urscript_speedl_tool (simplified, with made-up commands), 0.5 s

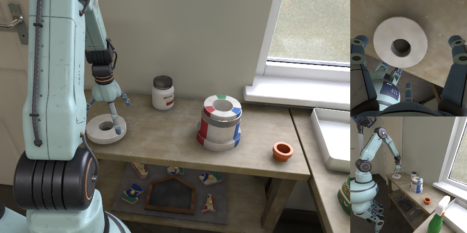R -214 614 761, 1 100 0, 100 -1 -7, 142, tips 0 -92 141, 79 46 141, -79 46 141. Base. Camera 693, 2 62 78, 100 -3 0

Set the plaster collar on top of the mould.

speedl(in_tool([-0.002, -0.035, 0.015, 0.00, 0.00, 0.00]), a=5)
rq_move(0)
set_thumb([0.000, 0.000, 0.000])
set_index([0.000, 0.000, 0.000])
set_middle([0.000, 0.000, 0.000])
set_base([0.000, 0.000, 0.000])
